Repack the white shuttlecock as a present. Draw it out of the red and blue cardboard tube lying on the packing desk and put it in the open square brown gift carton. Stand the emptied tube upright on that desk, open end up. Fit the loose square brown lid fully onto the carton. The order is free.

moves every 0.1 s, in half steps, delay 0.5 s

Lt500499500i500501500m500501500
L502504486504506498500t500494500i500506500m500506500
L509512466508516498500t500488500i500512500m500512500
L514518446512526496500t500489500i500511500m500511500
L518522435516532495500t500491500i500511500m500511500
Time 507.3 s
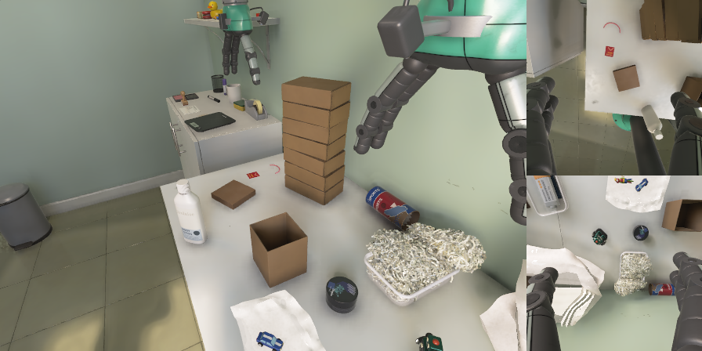C531 R538534307500600500451500587126t500425646i512574647m488574647e486439281 L486536435500600500549500413126t500575645i512426647m488426647e438444401

L516526426518534495500t500493500i500511500m500511500
L516524426518536495500t500495500i500511500m500511500
L518522429518536493500t500494500i500511500m500511500
L518526429516536493500t500493500i500511500m500511500
L520526427516536495500t500492500i500511500m500511500
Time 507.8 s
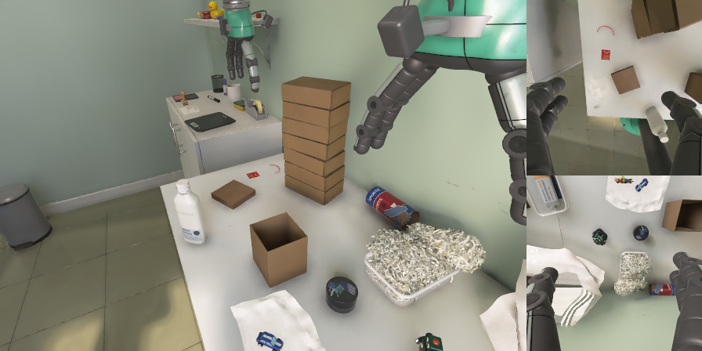C531 R538534307500600500451500587126t500425646i512574647m488574647e486439281 L489540426503600508534507406105t500562646i512440647m488440647e438441391

L524524431518534495500t500492500i500504500m500504500
L528524433518534495500t500492500i500505500m500505500
L536524437516536493500t500491500i500504500m500504500
L544526439516536493500t500501500i500501500m500501500
L550528442516536495500t500493499i500508499m500508499
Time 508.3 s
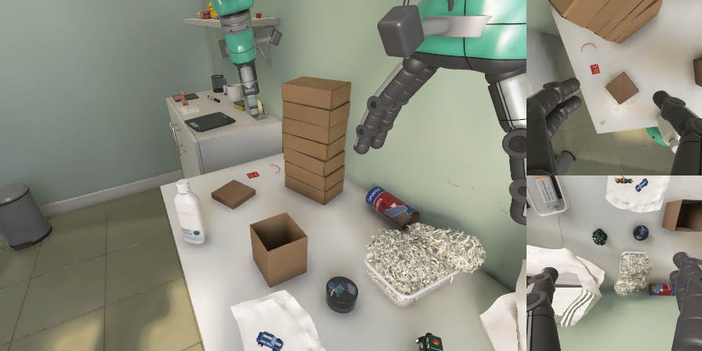C531 R538534307500600500451500587126t500425646i512574647m488574647e486439281 L493546409512597520506520402080t500553646i512455647m488455647e439440375

L562526446518536493500t500498500i500501500m500501500
L568524450518536493500t500496500
L572524452518536493500t500498500i500498500m500498500
L574524454516536493500
L576526454516536493500
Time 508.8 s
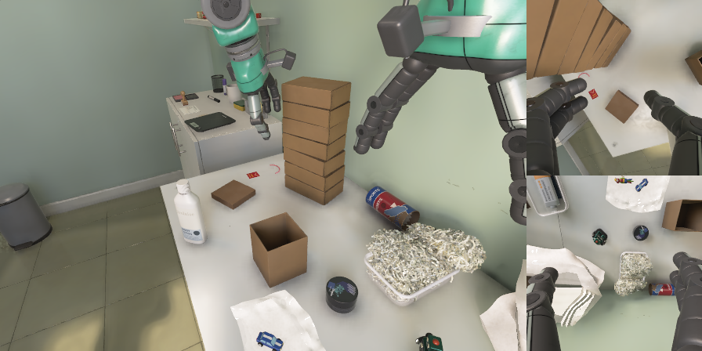C531 R538534307500600500451500587126t500425646i512574647m488574647e486439282 L503552393525592530478536409066t500544646i512461647m488461647e442443356

L574528454516534493500
L575534458518534493500
L581542465518536493500
L581558479516534493500
L580570497514528492500
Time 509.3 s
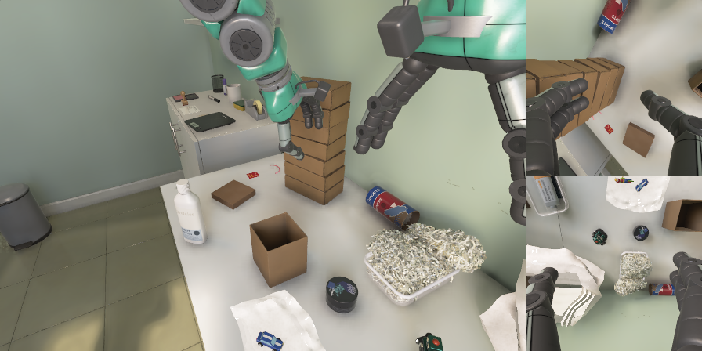C531 R538534307500600500451500587126t500425646i512574647m488574647e486439281 L521558380540585534453551428059t500539646i512463647m488463647e451453341

L574584512510522494500
L567588522508518496500
L559586528506516496500e526602569
L551576526504514496500e520592571
L537560523502510496500e514574560
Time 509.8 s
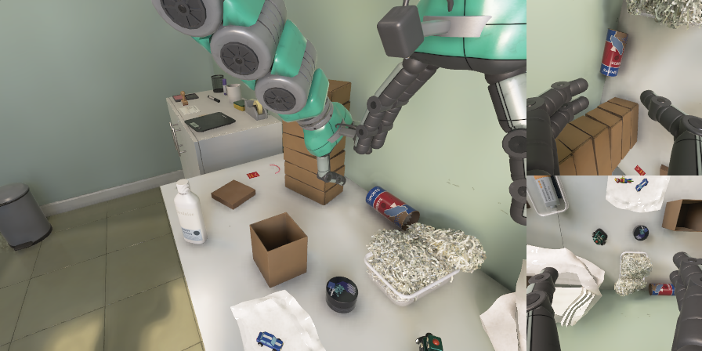C531 R538534307500600500451500587126t500425646i512574647m488574647e486439281 L542570371554577533438563453059t500539646i512463647m488463647e460469334

L529538519502506496500
L518520515
L508508506
L500502504500500498500
hold
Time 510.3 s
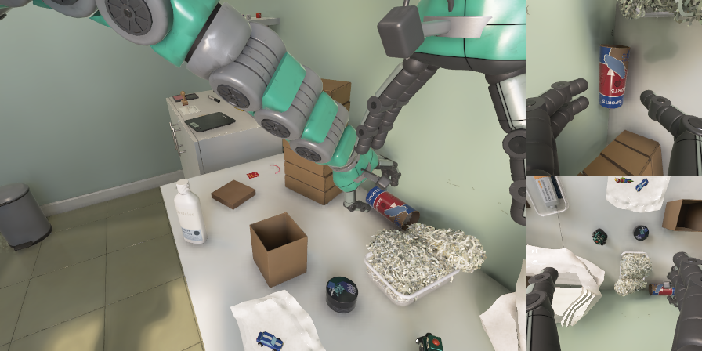C531 R538534307500600500451500587126t500425646i512574647m488574647e486439281 L558591376560574529433567467059t500539646i512463647m488463647e469495347

hold
L502502502
L512512506
L522524513
L527530519
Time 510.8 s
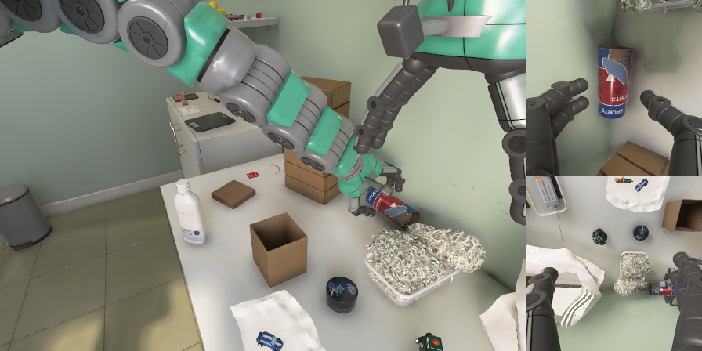C531 R538534308500600500451500587126t500425646i512574647m488574647e486439281 L561595378562573529434568469059t500539646i512463647m488463647e470503354

L529530517
L524528513
L520522509
L510512506
L504504504
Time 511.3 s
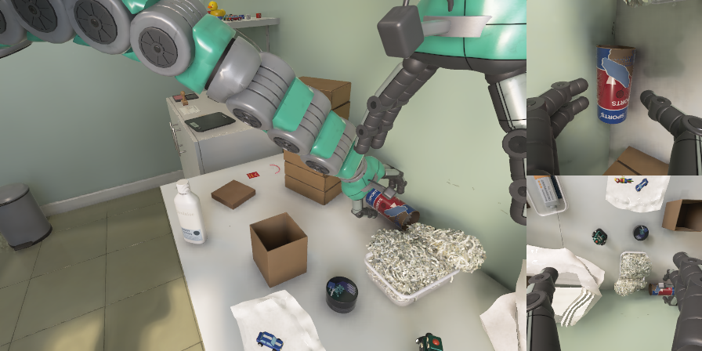C531 R538534307500600500451500587126t500425646i512574647m488574647e486439281 L564598380562573529434568469059t500539646i512463647m488463647e471507357

hold
hold
Lt500497500i500503500m500503500
L500502502t500495500i500505500m500505500
L502504502t500495500i500505500m500505500
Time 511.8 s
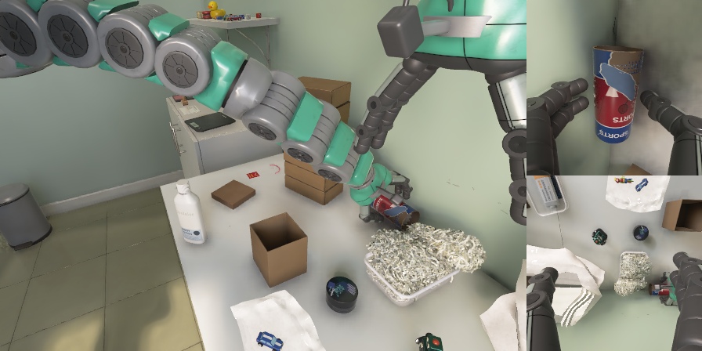C531 R538534307500600500451500587126t500425646i512574647m488574647e486439281 L569603382562573529434568469059t500539646i512463647m488463647e474516363

Lt500495500i500505500m500505500
Lt500495500i500505500m500505500
Lt500495500i500505500m500505500
Lt500499500i500501500m500501500
Lt500493498i500505499m500505499
Lt500486496i500509498m500509498
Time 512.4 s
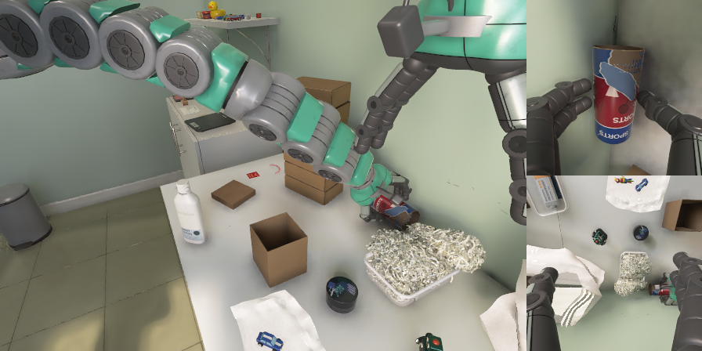C531 R538534307500600500451500587126t500425646i512574647m488574647e486439281 L569604383562573529434568469050t500534646i512467647m488467647e474517363

Lt500482495i500513497m500513497
Lt500484496
Lt500484496i500514497m500514497
Rt500503500i500498500m500498500 L500498498
Rt500505500i500495500m500495500 L492480496
L482460491498502500500
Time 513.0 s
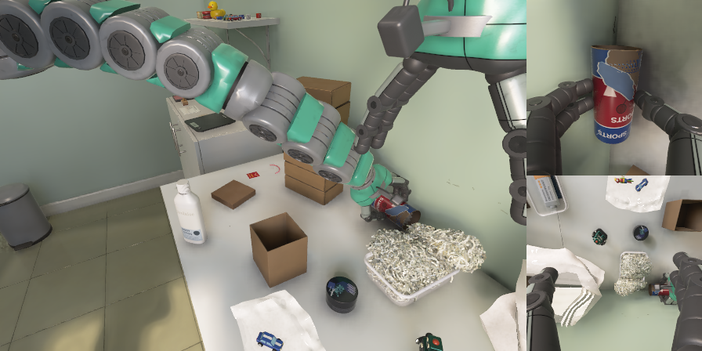C531 R538534307500600500451500587126t500425646i512574647m488574647e486439281 L569604383562573529434568469043t500530645i512470647m488470647e474517363

Rt500504500i500496500m500496500 L472440489496502500500e481426473
Rt500507502i500495501m500495501 L468430485e479414461
Rt500501500i500499500m500499500 L465420483496500500500e478404449
Rt500506501i500495501m500495501 L461414479494500500500e476400443
Rt500498499i500501499m500501499 L459412481494500500500e474400445
L463412483496502500500e480398453
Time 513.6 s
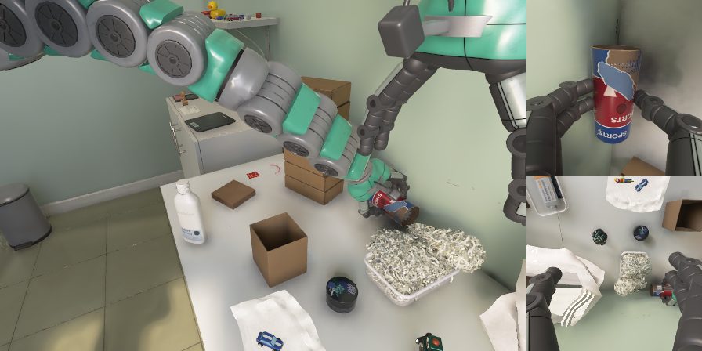C531 R538534307500600500451500587122t500430646i512569647m488569647e486439281 L567599381562573528434568469042t500530645i512471647m488471647e473512361

L464414485494502500500e483398469
L462432487492500498500
L462454493492500498500
L462466495492502500500
L466466497490502500500
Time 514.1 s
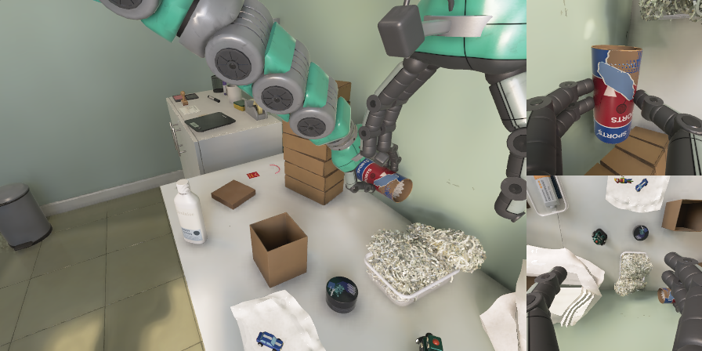C531 R538534307500600500451500587114t500434646i512565647m488565647e487439281 L557577377563573525435568467042t500530645i512471647m488471647e466488349

R500500500 L462472501488502500500
L456476503486502498500
L450480504484502497500
L448484506482504497500
R498500504500498500500 L448484508482504495500
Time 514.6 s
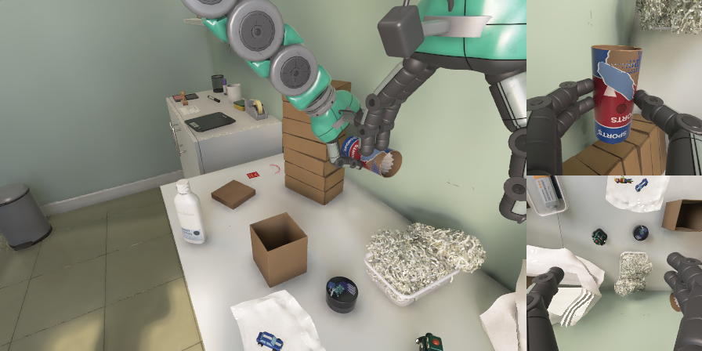C531 R538534307500600500451500587118t500432646i512567646m488567646e487439281 L546563375565574518435566462042t500530645i512471647m488471647e459464351

R490504514500494500500 L438486510478504495500
R481506525500488500500 L428486514474506495500
R473508537500482500500 L419488517470506493500
R464510553500476500500 L407486517466508493500
R454514567500468500500 L399486521464508493500
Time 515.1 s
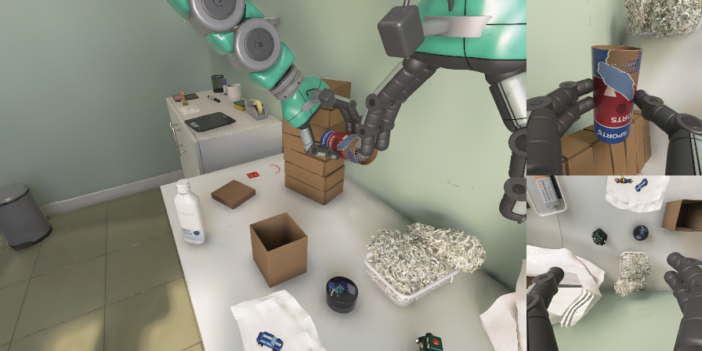C531 R538534308500600500451500587118t500432646i512567646m488567646e487439281 L535558376567574507436563456042t500530645i512471647m488471647e449458366

R445516576500464500500 L393492531462508493500
R441518580500462500500 L391500534462508493500e344582607
R439518580500462500500 L394508547464508493500e355582589
R441518578500462500500 L398518553466508493500e376570574
R441516580500462500500 L400526559470508493500e396554563
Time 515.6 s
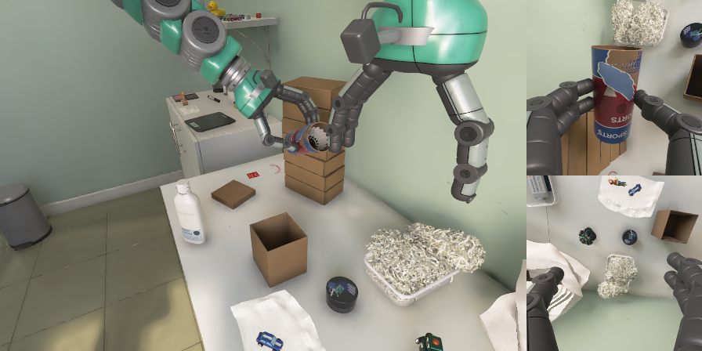C531 R531536317500600500438500579118t500432646i512567646m488567646e483439286 L514554378572568486437554444042t500530645i512471647m488471647e424461395

R441516582502462500500 L402530563472508495500e412544555
R441518582502462500500 L404536563472508495500e426538552
R443518580500462500500 L404536563472506495500e440530552
R443518580500462500500 L404536565472506495500e452522554
R443520580502462500500 L404536565474506497500e464520557
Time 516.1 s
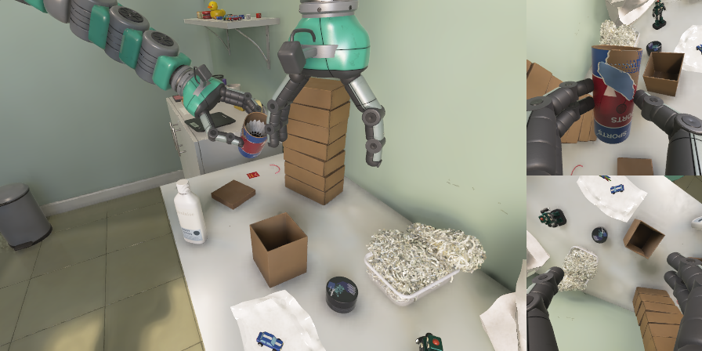C531 R517540337500600499415500553118t500432646i512567646m488567646e475440301 L488555388575554463438541433042t500530645i512471647m488471647e386480420

R441520580502462500500 L404534563474508497500e476522559
R441518580500462500500 L406536563472508495500e476536559
R441516580500462500500 L408540559470506493500e476556555
R445516576502464500500 L418550553472506493500
R452514568502468500500 L441562538472506495500
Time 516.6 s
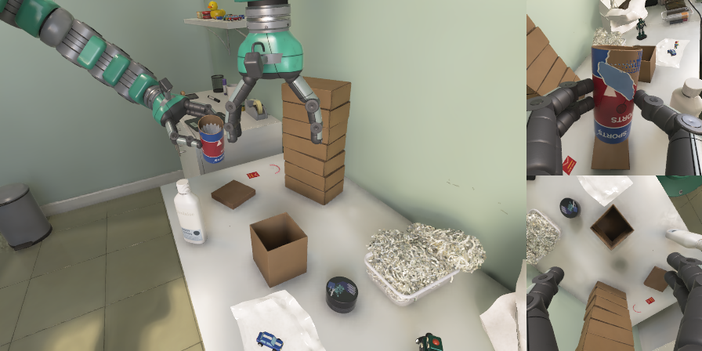C531 R502545359500600499402500522118t500432646i512567646m488567646e465444316 L463562403576539448436528428042t500530645i512471647m488471647e366490433

R458514559500472502500 L461570525474506495500
R458514555500474502500 L475574517476506495500
R458512559500472500500 L488578508478506495500
R454514565502470500500 L496578502480506495500e557600530
R450518570502468500500 L500568500482504497500e547590528
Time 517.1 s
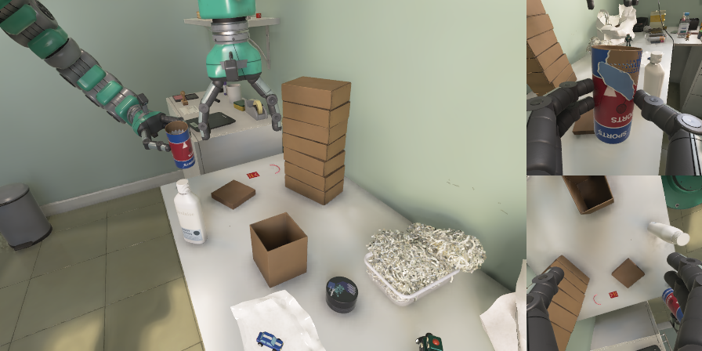C531 R487549379501600500401501488118t500432646i512567646m488567646e456450331 L440572417575521437434515426042t500530645i512471647m488471647e359501447

R443520578500464500500 L502556498486504498500e533576521
R441522582500464500500 L502542500492502498500e520552515
R443530576500466500500 L500532500e508536510
R462520553502478500500 L500516500
R483510521
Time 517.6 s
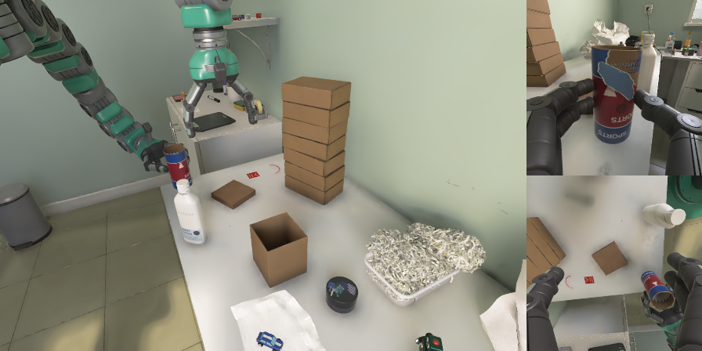C531 R475553395500600500407500463118t500432646i512567646m488567646e449456342 L436591420572505431431503428042t500530645i512471647m488471647e369526454

hold
hold
hold
hold
R479520531500490500500 Lt500491498i500508498m500508498
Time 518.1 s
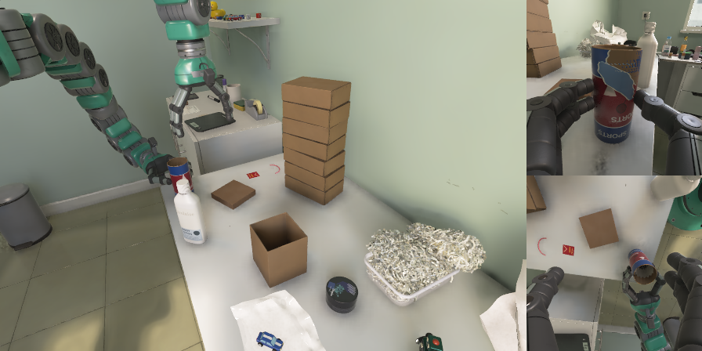C531 R463558412500600500420500440118t500432646i512567646m488567646e442468356 L436599419571500430430500429042t500530645i512471647m488471647e374538457

R458538561500480500500 Lt500499500i500501500m500501500
R450546566500478500500 L506500496t500501500i500499500m500499500
R460540557502482500500 L510500492t500501500i500498500m500498500
R469528543502488500500 L512500488t500501500i500498500m500498500
R479522529502492500500 L510502490t500502500i500498500m500498500
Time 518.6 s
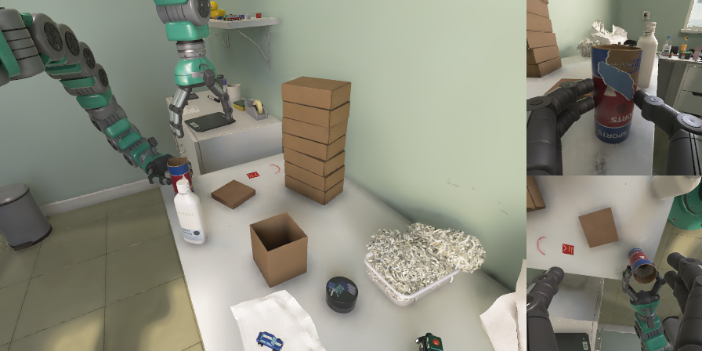C531 R463559412500600500420500440118t500432646i512567646m488567646e442468356 L436599419572500430430500428042t500530645i512471647m488471647e374538457

R489508516502496500500 L506502494t500508500i500493500m500493500
L502500498t500507500
hold
L500500500
R502504500
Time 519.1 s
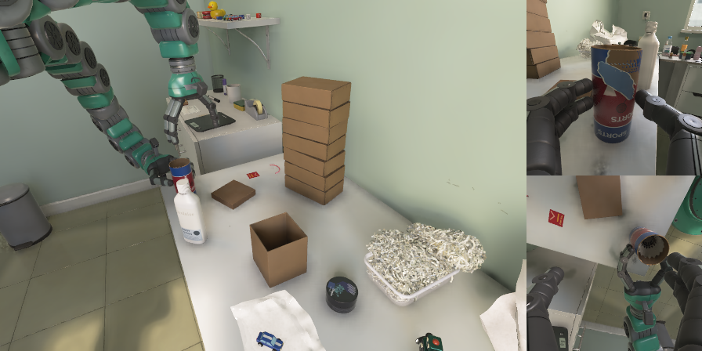C531 R452568427500600500430500428118t500432646i512567646m488567646e438486366 L438599417571500430430500429047t500532646i512468647m488468647e375538457

R502516498 L502500498
R504530494 L504500496
R506540494 L506500494
R506546494 L508500492
R504540494 L506500492
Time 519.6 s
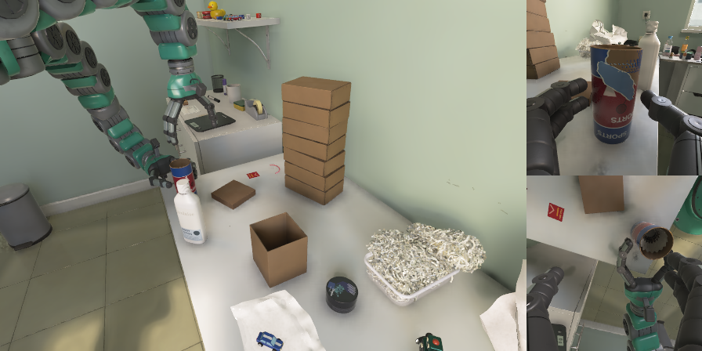C531 R451569428500600500431500427118t500432646i512567646m488567646e437488367 L439599417571500430430500429060t500539646i512462647m488462647e376538456

R502526494 L504500494
R502512498
hold
hold
L502500500
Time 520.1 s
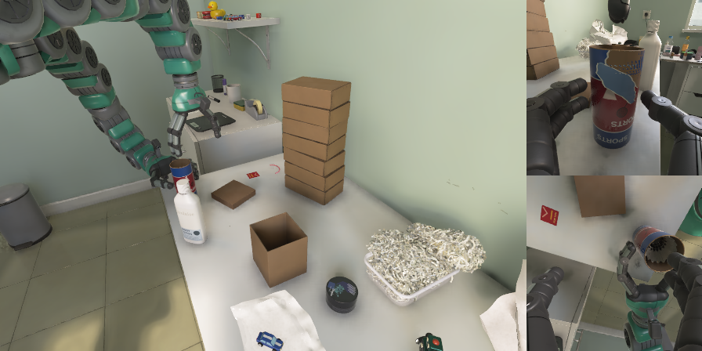C531 R452578427500600500431500427118t500432646i512567646m488567646e438491367 L440599416572500430430500428060t500539646i512462647m488462647e377538456

R500502500 Lt500497500i500503500m500503500
R500514500 Lt500495500i500505500m500505500
R500526500 Lt500495500i500505500m500505500
R500534498 Lt500495500i500505500m500505500
R500534498 Lt500495500i500505500m500505500
R500530498e496512504 Lt500499500i500501500m500501500
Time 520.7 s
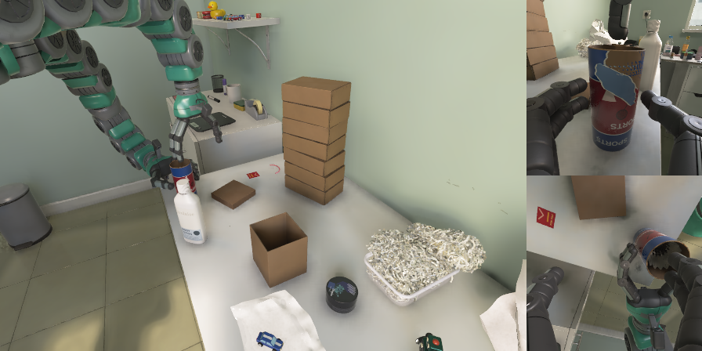C531 R453580426500600500431500427118t500432646i512567646m488567646e439492367 L440599415572500430430500428060t500539646i512462647m488462647e377538456

R500526498 Lt500494498i500504499m500504499
R500516498 Lt500487497i500509498m500509498
L500500500t500482495i500513497m500513497
hold
Lt500483496i500513497m500513497
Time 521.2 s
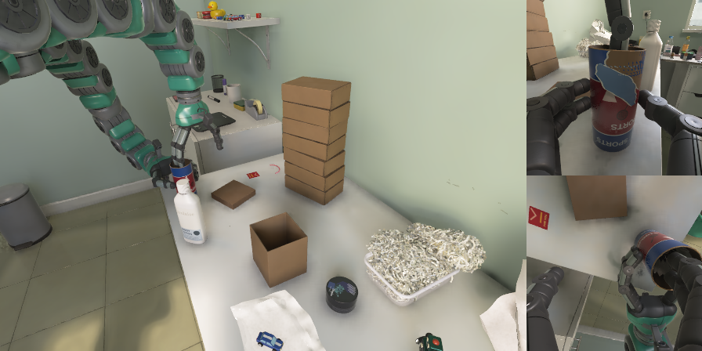C531 R453587426500600500431500427118t500432646i512567646m488567646e439497368 L441599415572500430430500428050t500534646i512467647m488467647e377538456

Ri500492500m500504500
Ri500487502m500512497
Ri500488502m500520491
Rm500521490
Rm500521490
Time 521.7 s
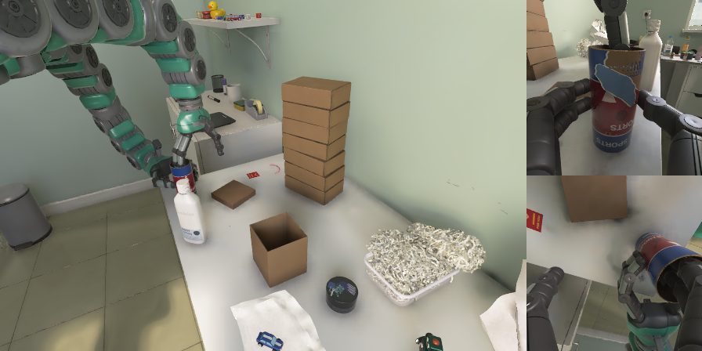C531 R453590426500600500431500427118t500432646i512567646m488567646e439498368 L441599415571500430430500429046t500532645i512468646m488468646e377538456

Rm500521490
Rm500521489
hold
Rm500521489
hold
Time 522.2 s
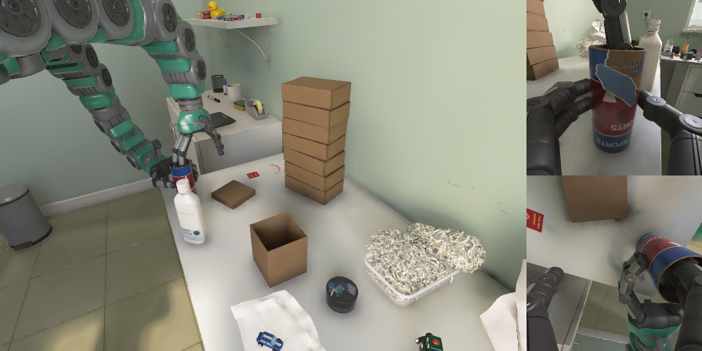C531 R453590426500600500431500427118t500432646i512562647m488572645e439498368 L440599415571500430430500429046t500532645i512469646m488469646e377538456

hold
R500498502
R502498504
R502496504
R502494504
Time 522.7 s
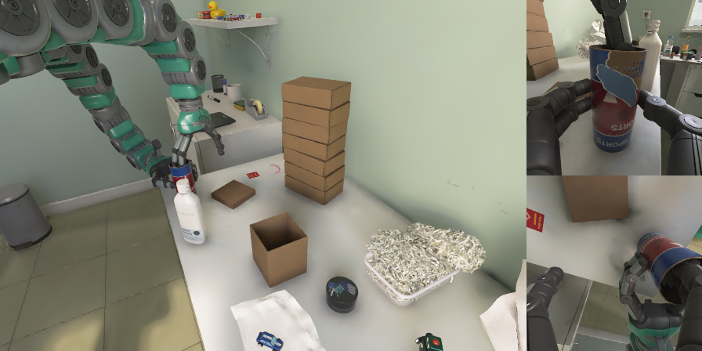C531 R453591426500600501431501427121t500432646i512564647m488575644e439498368 L440599415571500430430500429046t500532645i512469646m488469646e377538456

R502492502
R502490502
R502486502
R502484500
R500484500
R500482500
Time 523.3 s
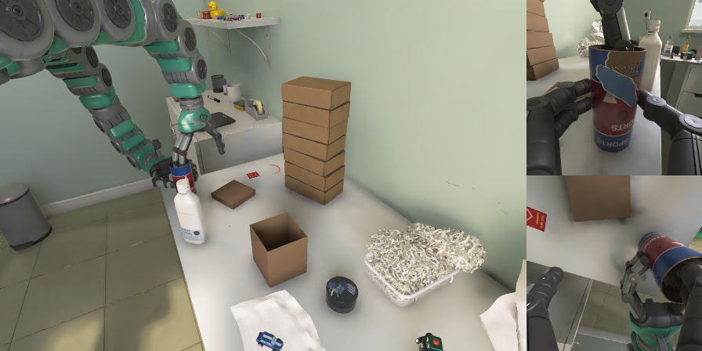C531 R454590427500600500432501427122t500432646i512566646m488577644e439499369 L440599415571500430430500429046t500532645i512469646m488469646e377538456

R500482500
R500482500
R500484500498500502500
R500484500
R500484500
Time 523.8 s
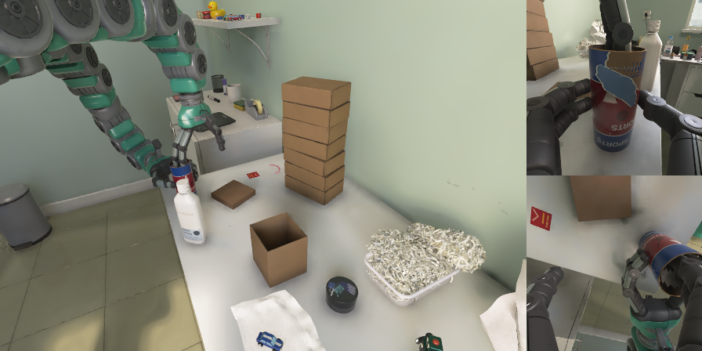C531 R454587427500600501431501427123t500432646i512567646m488578643e439497368 L441599415571500430430500429046t500532645i512469646m488469646e377538456

R500484502
R500490500
R500496500
hold
hold
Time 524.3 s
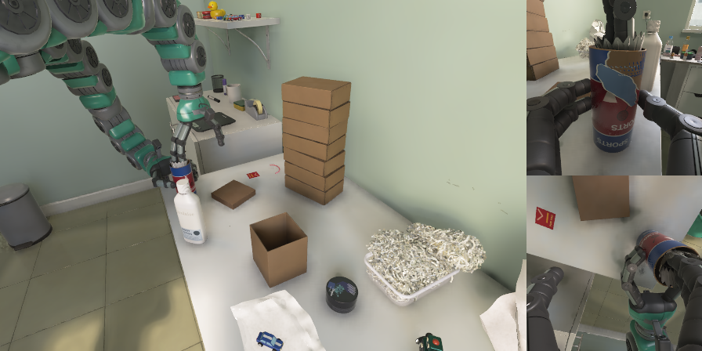C531 R454583427500600500432500427123t500432646i512567646m488578643e439495368 L441599415571500430430500429046t500532645i512469646m488469646e377538456

R500480500
R500456500
R500430500
R502418494
R517420483498504500500
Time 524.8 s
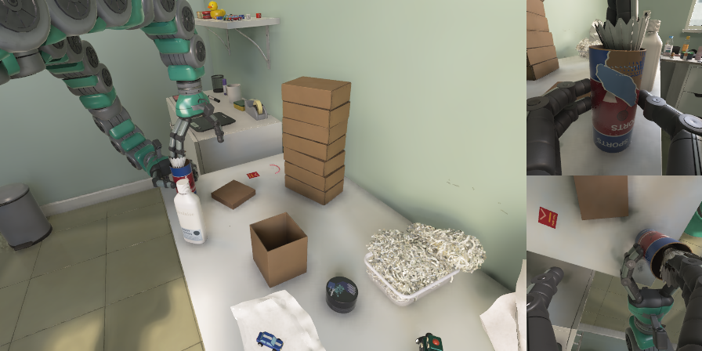C531 R454581427500600500431500427124t500432646i512568646m488579643e439494368 L441599415571500430430500429046t500532645i512469646m488469646e377538456

R533432465498508500500
R552460446500512500500
R566484430500516500500
R577500422498516502500
R575502420498516502500
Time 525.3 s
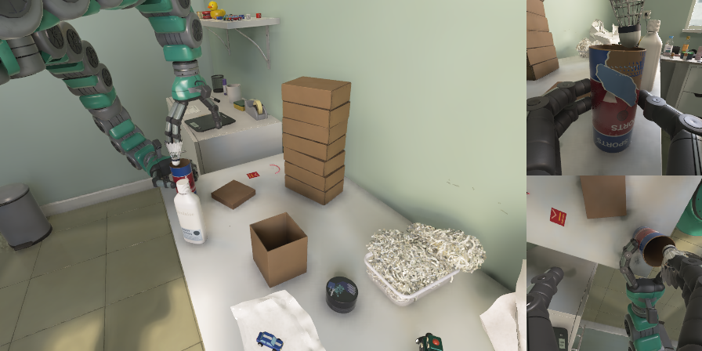C531 R454568427500600500431500427124t500432646i512568646m488579643e439487366 L441599415571500430430500429046t500532645i512469646m488469646e377538456

R577502420500518500500
R573502420500518498500
R575504422500516500500
R575502420498516500500
R577500420498516500500
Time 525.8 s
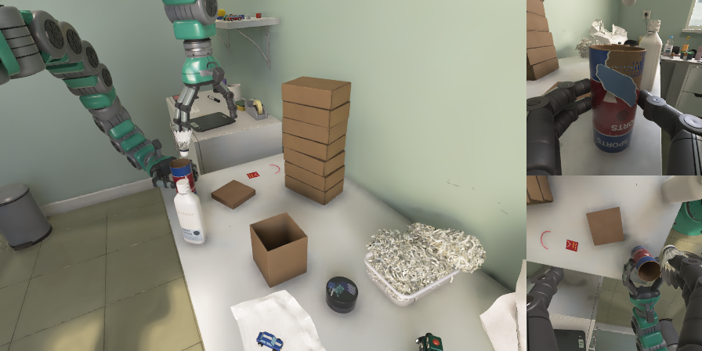C531 R468559412500600500424499435124t500432646i512568646m488579643e446471356 L441599415571500430430500429046t500532645i512469646m488469646e377538456

R575504422498516500500
R575502422500518500500
R573502422498518500500
R573502420498516498500
R575504420498516498500
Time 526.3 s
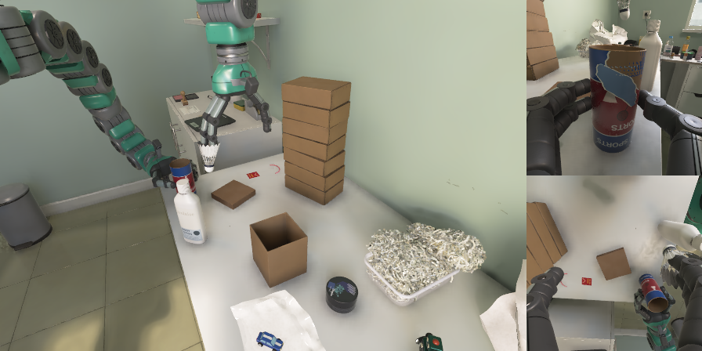C531 R488559392499600500415500448124t500432646i512568646m488579643e458463342 L441599415571500430430500429046t500532645i512469646m488469646e377538456

R573506424500516500500
R566512434500516500500
R546530453
R523548477500504498500
R508548492
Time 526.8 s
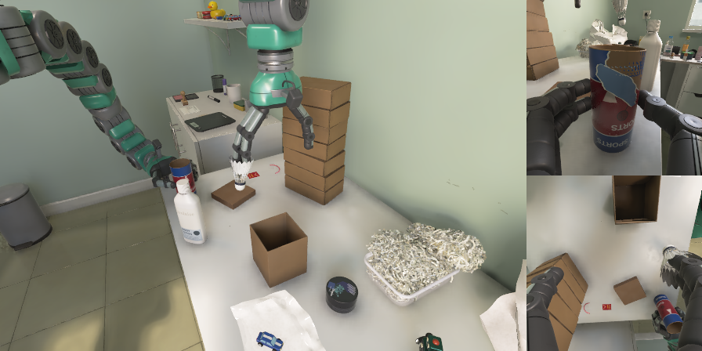C531 R507560371499600500408499461124t500432646i512568646m488579643e471460329 L441599415572500430430500428046t500532645i512469646m488469646e377538456

R502538498
R498520500
R498508500
hold
hold
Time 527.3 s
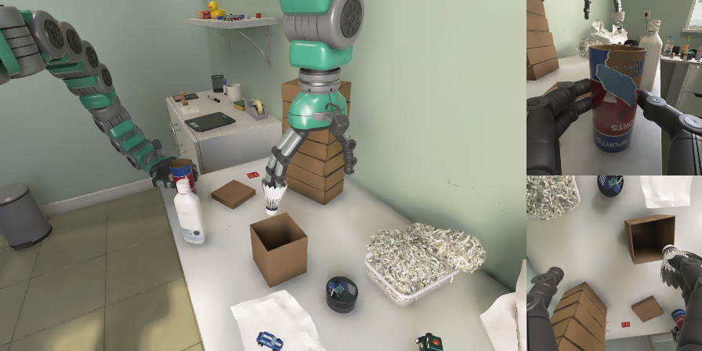C531 R520566357499600500404499471124t500432646i512568646m488579643e482463320 L441599415572500430430500428046t500532645i512469646m488469646e377538456

R500520500 Lt500487497i500509499m500509499
R498544500 Lt500495499i500503500m500503500
R498566498 Lt500501500i500499500m500499500
R496576498 Lt500502500
R498568500 Lt500502500i500499500m500499500
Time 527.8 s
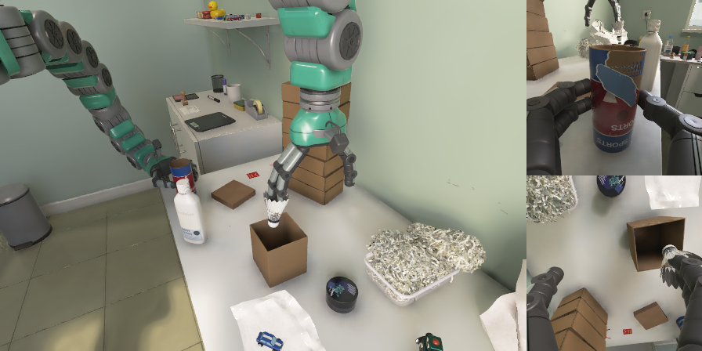C531 R521571357500600500404500471124t500432646i512568646m488579643e482466321 L441599415571500430430500429046t500532645i512469646m488469646e377538456

R500554502 L498496500t500502500i500498500m500498500
R500540500 L494480504t500505500i500495500m500494500
R500534500 L490460510500500502500t500510500i500490500m500490500
R500528500 L485436516506500506500t500508500
R500526500 L481420519510500510500
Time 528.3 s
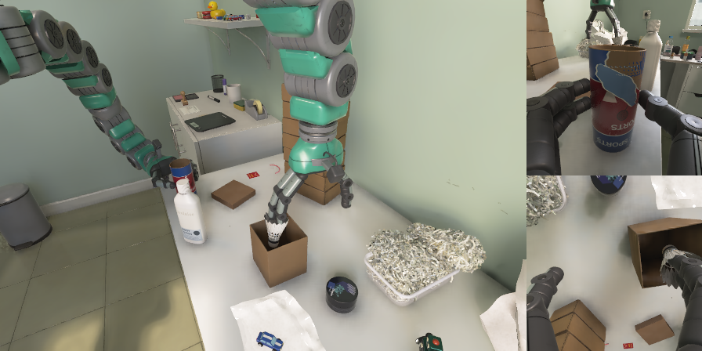C531 R520587356500600500404499471124t500432646i512568646m488579643e485476324 L441599415572500430430500428051t500535645i512467646m488467646e377538456

R500516500 L479416521516500515500
L477422521517500519500e456372499
L473424521519500521500
L461422527523502523500
L451420530525502525500
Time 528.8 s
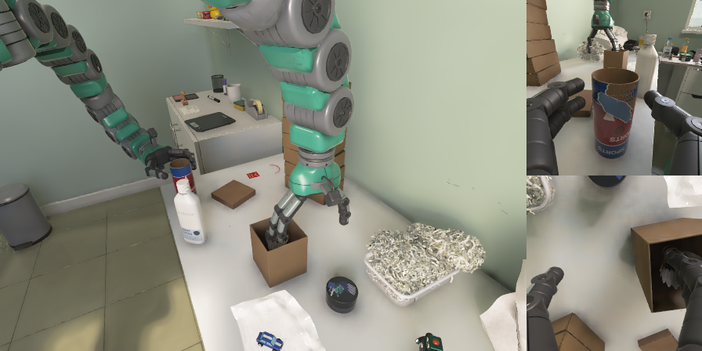C531 R520595356500600500404500471124t500432646i512568646m488579643e486482325 L438589417571504430430500428069t500544645i512458647m488458647e373530456

L441422536525500527500
L437430536523500525500
L441438530521502521500
L451446526517502519500
L465464519512500514500
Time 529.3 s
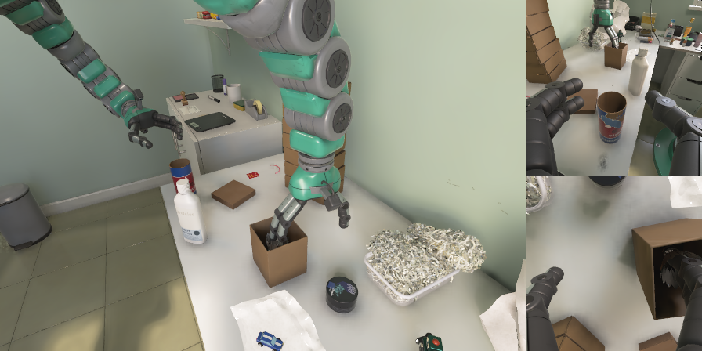C531 R520597356500600500404500471124t500432646i512568646m488579643e487483325 L429567424568533434430500428070t500544645i512457647m488457647e358488452

L480476513508500508500
L490490506
hold
hold
hold
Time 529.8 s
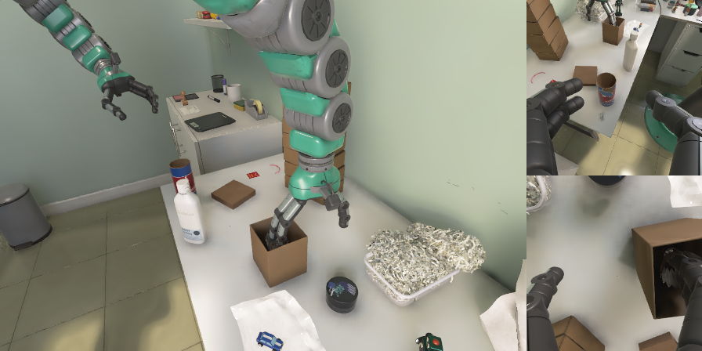C531 R520596356500600500404500471124t500432646i512568646m488579643e487483325 L416553432560555442430500428070t500544645i512457647m488457647e353465444

Ri500495501m500490504
Ri500492502m500486504
Ri500489502
Ri500490502m500493501
Ri500495501m500494501
Ri500502500m500494501
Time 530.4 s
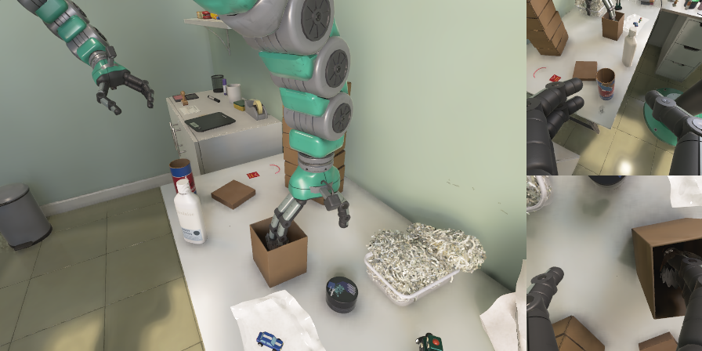C531 R520596357500600500404500471124t500432646i512568646m488579643e487483325 L414551433559557443430500428070t500544645i512457647m488457647e352460441

Ri500510499m500493501
Ri500508499
Ri500504499
hold
hold
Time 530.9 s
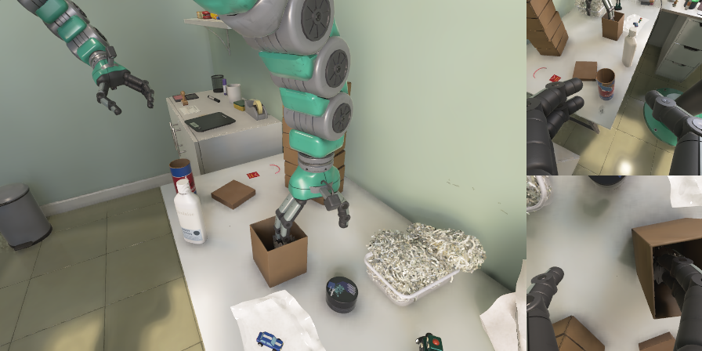C531 R520596356500600500404500471111t500432646i512557648m488563647e487483325 L414551433559557443430500428070t500544645i512457647m488457647e352460442

Ri500503500m500501499
Rm500502499
hold
hold
hold
